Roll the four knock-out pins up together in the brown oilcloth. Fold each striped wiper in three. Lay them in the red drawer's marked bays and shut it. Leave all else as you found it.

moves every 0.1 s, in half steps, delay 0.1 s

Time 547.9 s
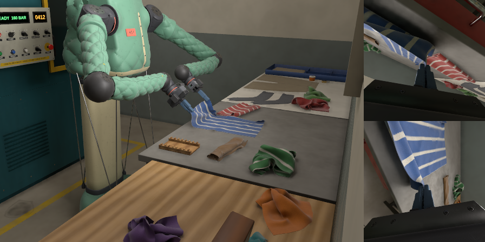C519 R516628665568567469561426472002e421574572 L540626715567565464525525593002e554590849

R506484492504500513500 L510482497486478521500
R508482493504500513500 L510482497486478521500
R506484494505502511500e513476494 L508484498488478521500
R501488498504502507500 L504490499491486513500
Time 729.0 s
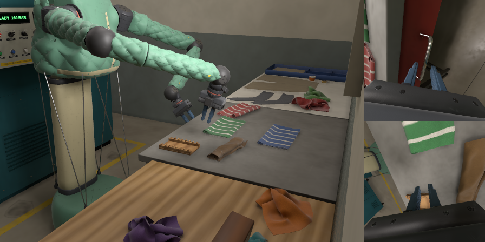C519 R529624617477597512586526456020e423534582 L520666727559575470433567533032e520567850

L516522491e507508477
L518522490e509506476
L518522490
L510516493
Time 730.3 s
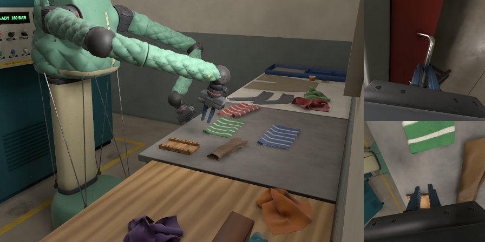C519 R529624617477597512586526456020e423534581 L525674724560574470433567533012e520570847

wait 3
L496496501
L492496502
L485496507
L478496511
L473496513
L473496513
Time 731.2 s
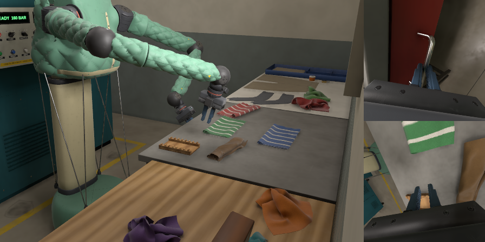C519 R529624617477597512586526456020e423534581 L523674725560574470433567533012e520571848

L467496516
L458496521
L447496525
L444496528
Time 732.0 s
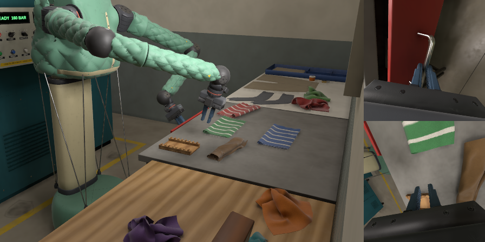C519 R529624617477597512586526456020e423534581 L506674734560574469434567533012e514575855

L446498527
L446498527
L446498527
L446498527
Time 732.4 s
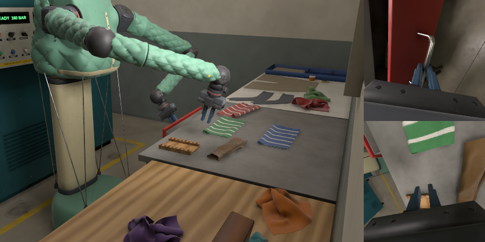C519 R529624617477597512586526456020e423534581 L495674739560574469434567533012e511578858

L446498527
L444498530
L444498530
L446498529
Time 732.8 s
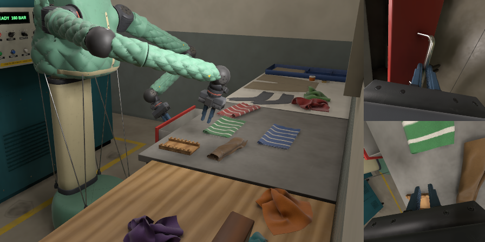C519 R529624617477597512586526456020e423534582 L485674744560574469434568532012e507581861

L446498529
L444498530
L446498529
L446498529
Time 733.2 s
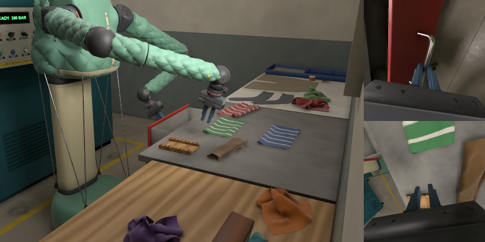C519 R529624617477597512586526456020e423534582 L474674750560574469434568532012e503584864

L446498529
L446498529
L444498530
L444498530
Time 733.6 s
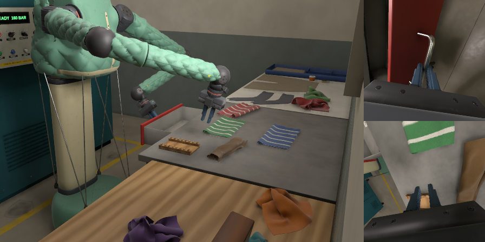C519 R529624617477597512586526456020e423534582 L464674755560574469434568532012e499588866

L446498529
L448498529
L455498524
L465498521
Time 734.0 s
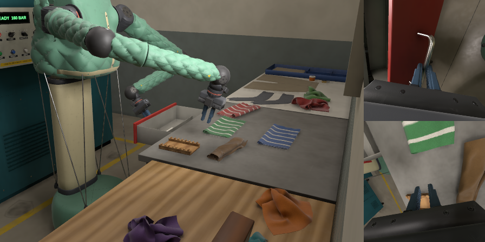C519 R529624617477597512586526456020e423534582 L454674760560574469434568532012e495592868

L474498516
L476498516
L479498513
L485498511
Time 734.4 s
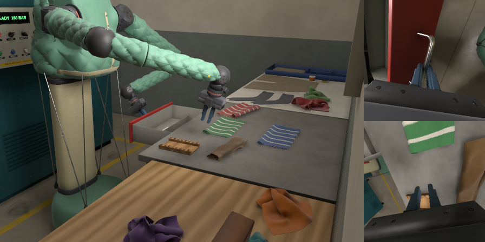C519 R529624617477597512586526456020e423534582 L449674762560574469434567533012e493593869

hold
L494498506
hold
hold
hold
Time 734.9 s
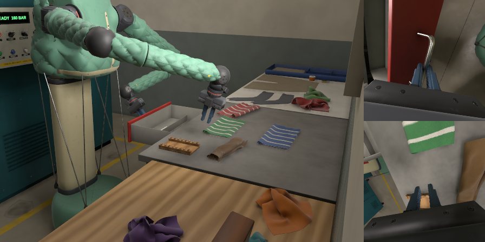C519 R529624617477597512586526456020e423534582 L447674763560574469434567533012e492594869

L498498501500500500500
hold
hold
hold
L498498499
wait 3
L498498499500500500504
hold
L498498499500500500510
L498498499500500500507
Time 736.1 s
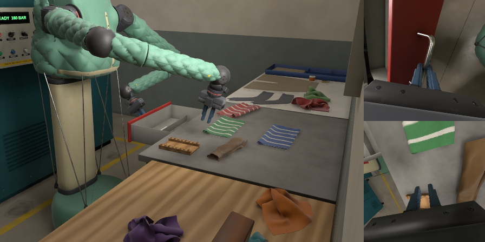C519 R529624617477597512586526456020e423534582 L447674763560574469433567532021e492594869

L498498501500500500509
hold
hold
hold
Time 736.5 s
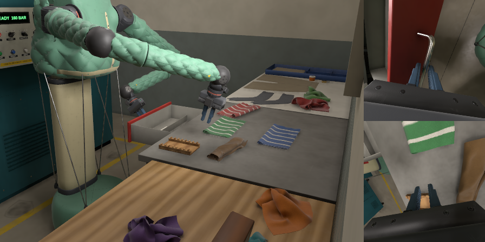C519 R529624617477597512586526456020e423534582 L447674763559574469433567532031e492594869

L496496501500500500504
L491488505502500499500
L486482509
L480476510
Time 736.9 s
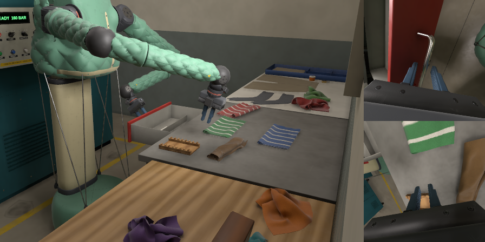C519 R529624617477597512586526456020e423534582 L446672764559574469433567533035e492594870

L480476510
L483478507
L489486504
L492492502
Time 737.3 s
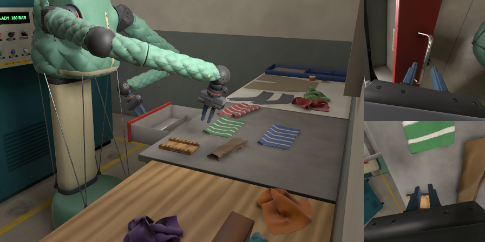C519 R529624617477597512586526456020e423534582 L443668766560574469433567533035e491593872

hold
hold
L498496499499500498503
L496488499498500492500
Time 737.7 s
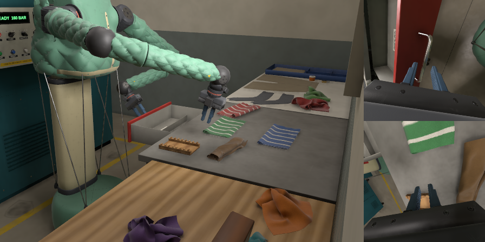C519 R529624617477597512586526456020e423534582 L443668766560574469434567533038e491594872

L494476502493500483500
L494462502490500476500
L494452502486500469503
R497496497 L498446499486500467500e472514517
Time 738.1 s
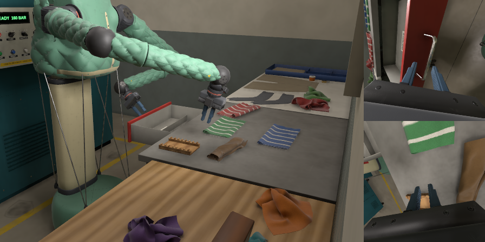C519 R529624617477597512586526456020e423534582 L442662766568564466443577529041e489595872

R498498494499500498504 L505444496486500469500e466510525
R501498489 L519442488489500476500e484498517
R503498482499502496507 L533442479490500482505e507486504
R506500477 L547446469494500487500e523480493
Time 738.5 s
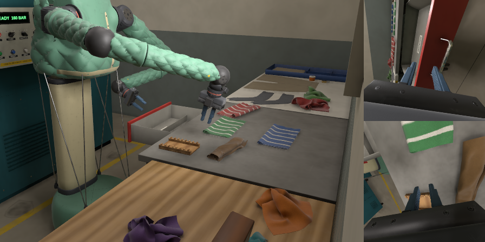C519 R529624615478597511586524456028e422534581 L446650764580546460459589521046e484597876

R506502473497502497505 L553454461497500490500e529480487
R507502475496504495500 L561468452e534482481
R506498477496504495505 L565480446500500500500e539482476
R505498475498502494500 L570486443501500504500e542482472
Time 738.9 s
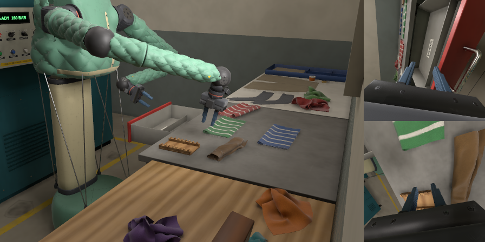C519 R531625611481598510586521454038e422534581 L457643756581542460463591520046e488594874

R506498473498502494505 L570488443501500504503e541482471
R508500470496502495500 L572488442501500504500e541482469
R508500472496502495505 L572488442501500504500e538482467
R508498472496504495500 L570488443503500503500e538482467
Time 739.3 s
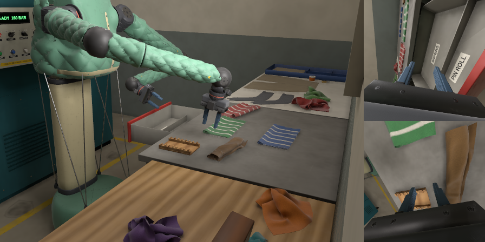C519 R533625605484598508586518452048e421534581 L472641744580545460460589520049e496591868

R506498473498504494504 L569486439503500503503e539484463
R505498475498502494500 L565482434505502509500e541482456
R505500475496502495504 L561480425506502513500e545484449
R507500475 L555476420507502517500e546486440
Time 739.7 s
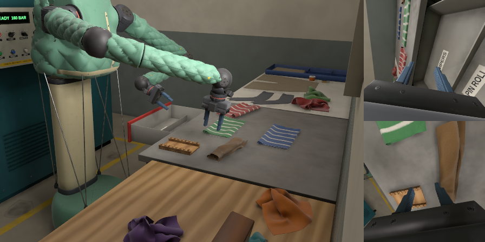C519 R535626600488599507586514450056e420534580 L487639731578550461456587523052e503588860

R507500477497502497504 L552474417510502518505e548486433
R506500477498502494500 L552472419510504518500
R506498477498502494504 L550472418510504518500
R504498478499502496500 L551472420510502518500
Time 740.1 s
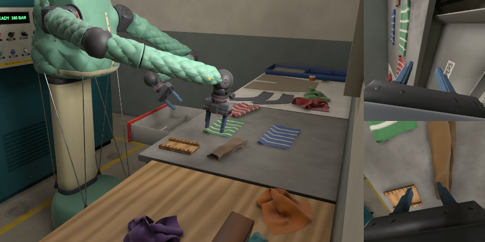C519 R537627594491599505585510448064e420534580 L500634712569563464445578530057e514585845

R504498480497502497500 L547472421510502518500e541480429
R502498487497502497500 L530482449
L509492483501502504503
hold
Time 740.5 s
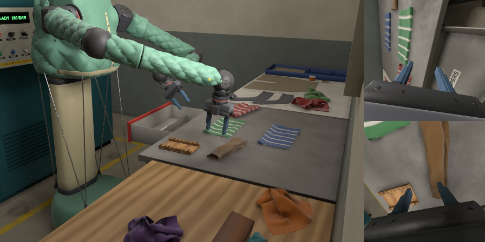C519 R538627591493600504585508447064e420534580 L507631701563570466439571534060e519582836

R496494501 L497496503500500500500
hold
hold
hold
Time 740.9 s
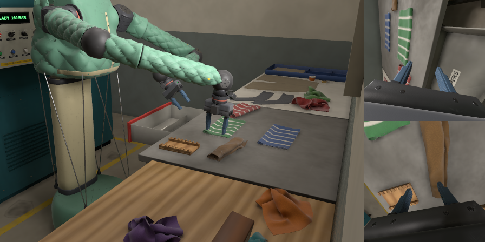C519 R538627591493600504585508447064e420534580 L507630701563570466439571534060e519582835

L498498501
hold
L499498502
L499498502
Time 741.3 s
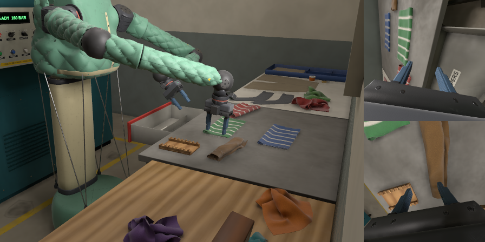C519 R538627591493600504585508447064e420534580 L507630701563570466439571534060e519582836

hold
hold
R501498491499502498504 L519488467504502507500
R505498484499502496508 L541478435509502514504
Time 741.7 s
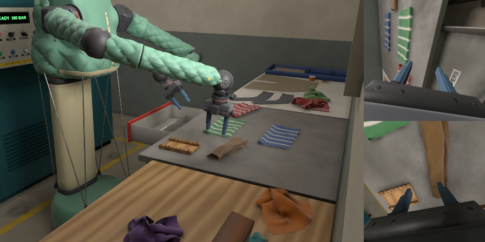C519 R538627591493600503584507447064e420534580 L508630699561572467438570536060e520582834

R506500477499502496500 L552472417510502518500
R506502477499502496511 L551472415510502518506e534476419
R503498482497502497500 L549474416510502518500
R502496487497502497500 L547478416510504518503
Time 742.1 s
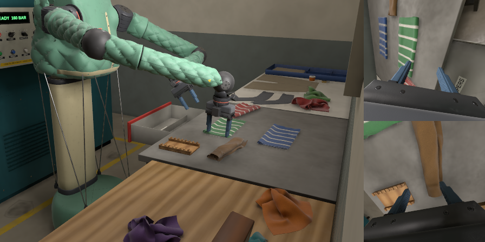C519 R540628586496600502584505446075e420535580 L519625682551581472430559541066e526577818

R501496489 L546486417510504520500
R501496489499500498503 L544490413512504519500
R501498491499500498500 L544494413512502517500
R501498491 L544494411512502517505
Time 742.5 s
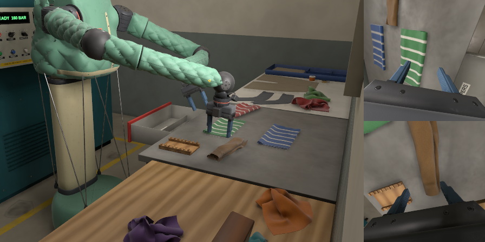C519 R541627584497600502584503445078e420535579 L528624666540589477425546547069e529575805

R501498491499502498500 L546492411510502520500
R501496491497502497503 L544490411510504520500e501484393
R500496494 L544492413512504517500e497480388
R501496496 L545490415512504517504
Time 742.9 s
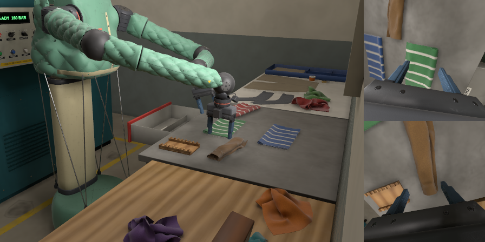C519 R541628582499600501583501444081e419535579 L538623645526596485420529552074e530571780

R501498496499500498500 L544492413510502518500
R501500498499500498503 L545492415510502518500
R501498498 L542496420509502516500
R501498498499502498500 L540500425509502516504
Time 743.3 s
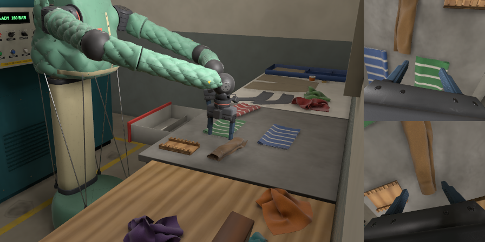C519 R542628580500600500583501444084e419536579 L547622628514599492418516555078e528568763

R499502498 L532512442507502510500
R500504500 L528518454504500507500
R501504502 L526522463504500505500
R501504502 L526524463504500505500
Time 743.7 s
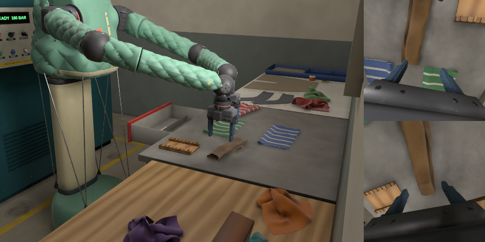C519 R542630580500600500583500444084e419537580 L554626615504600498418505556082e520565740

R499508502e527516521 L524524461504500505500
R499508502 L522524464503500503503
R499504502 L516520472503500503500
R499500502 L510512484
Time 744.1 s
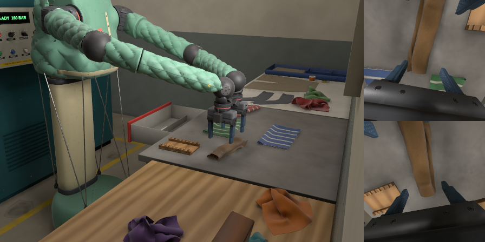C519 R542632579500600500583500444084e420537580 L559632607500600501418500557085e513563726

hold
R499496504
L501496504
hold
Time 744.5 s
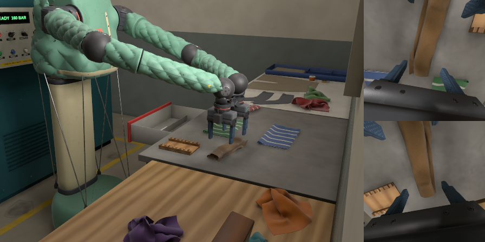C519 R542632580500600500583500444084e420537580 L560632606500600501418500557085e512563724

hold
L497496503
hold
hold
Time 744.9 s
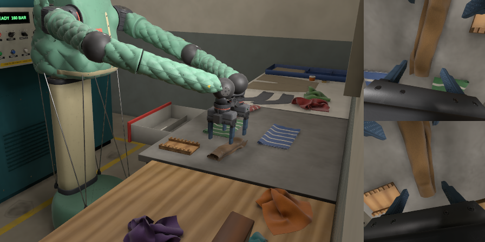C519 R542633579500600500583500444084e420537580 L560633606500600501418500557085e512563724

hold
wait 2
R501494504
hold
hold
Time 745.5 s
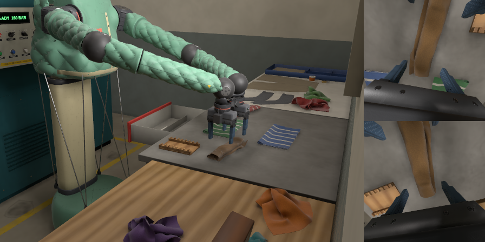C519 R543632580500600500583500444084e420537580 L560633606500600501418500557085e512563724

hold
R497504503 L497504503
R497512505 L496512501
R499520504 L496520499
R499526504 L496524499
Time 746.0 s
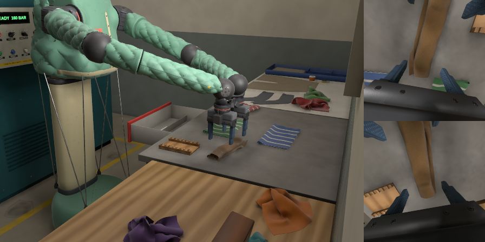C519 R542634580500600500583500444084e420538580 L560634606501600501418500557085e511564723

R497530505 L496528499
R497530505 L496530501
R499528504 L497528503
R499528502 L497526505
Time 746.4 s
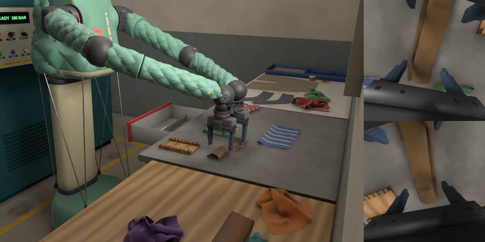C519 R543641580500600500583500444084e422543582 L559641605500600501418500557085e508567721

R499522502 L499520504
R499512502 L497512503
R499502502 L497504503
hold
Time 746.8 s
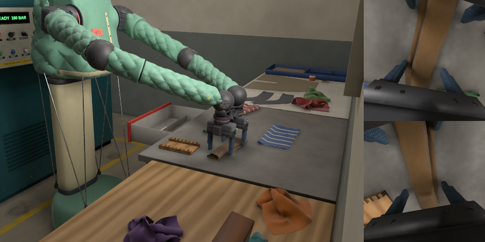C519 R543646580500600500583500444084e422545583 L559646605500600501418500557085e507568720

hold
R499496502
hold
R499498502 L497498505
R499500502e525512521 L497500503
R499502502e528514523 L497500503
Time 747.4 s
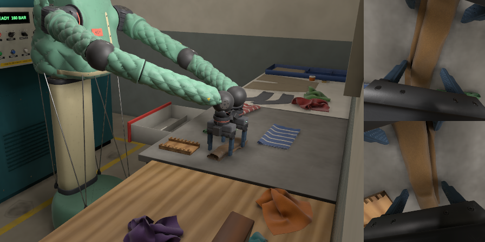C519 R542646580500600500583500444084e422545583 L559646605500600501418500557085e507569720

R499500502 L497500503
R497500503
R499500502 L497500505
hold
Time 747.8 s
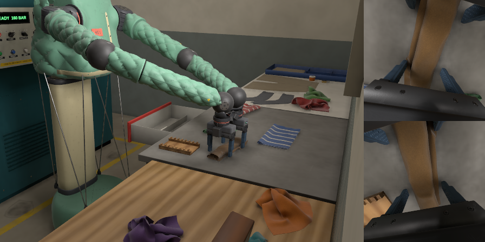C519 R542647580500600500583500444084e423545583 L559647605500600501418500557085e506569719

R499498504
hold
R499496502
hold
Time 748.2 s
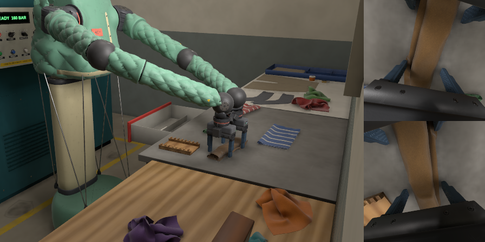C519 R542647580500600500583500444084e423545583 L559648605501600501418500557085e506569719

hold
R499496502498500501494 L497496505501500502494
hold
L497496505500500500500
L497496505500500500497
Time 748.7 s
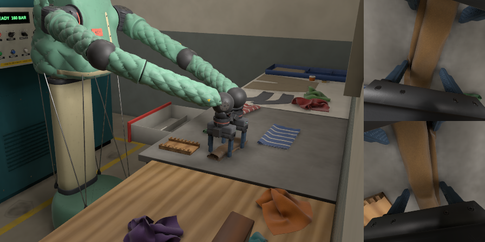C519 R542647580500600500583500444078e423545584 L559647605500600501418499557079e506569719

hold
R499496502500500500494 L497496503500500500494
hold
hold
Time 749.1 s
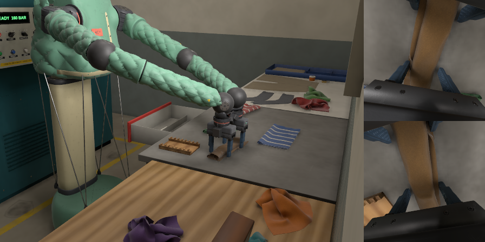C519 R543647580500600500583500444072e423545584 L559648605500600501418500557072e506569719

R499494502500500500494 L497496505500500500494
hold
R499496502500500500494 L499496504500500500494
hold
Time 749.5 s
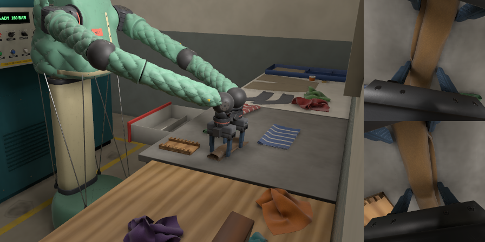C519 R543647580500600500583500444060e423545584 L559648605500600501418500557060e506569719

L497496505
hold
R499494502500500500494 L497496505498500501494
hold
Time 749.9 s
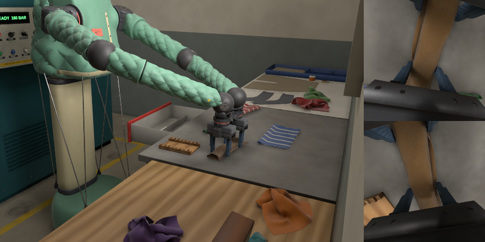C519 R543647580500600500583500444054e423545584 L559648605500600501418500557054e506569719

hold
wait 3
R499496502500500500494 L497496503500500500494
hold
hold
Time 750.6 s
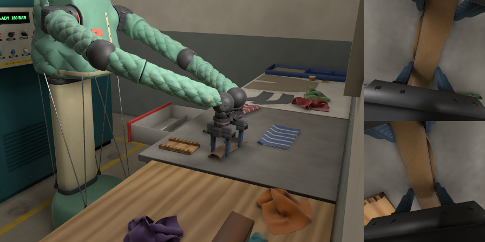C519 R543647580500600501583500444049e423545584 L559648605500600501418500557054e506569719

hold
R499496502498500501494 L497496505500500500494
hold
R499494504499500498497 L497494505500500500496
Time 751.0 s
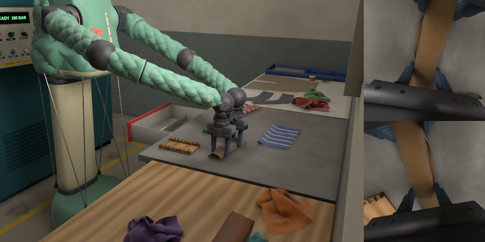C519 R543647580500600500583500444043e423545584 L559648605500600501418500557044e506569719

hold
R499496502500500500500
hold
R499496502
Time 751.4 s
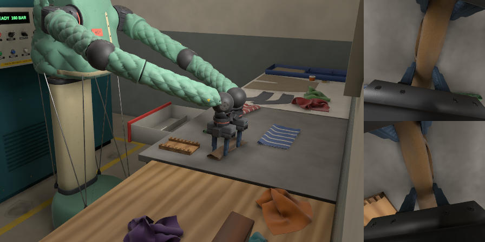C519 R543647580500600500583500444041e423545583 L559647605500600501418500557041e506569719

R497496503 L497494505
R497496503500500500494 L495494506500500500494
L497494505
L497494505498500501494
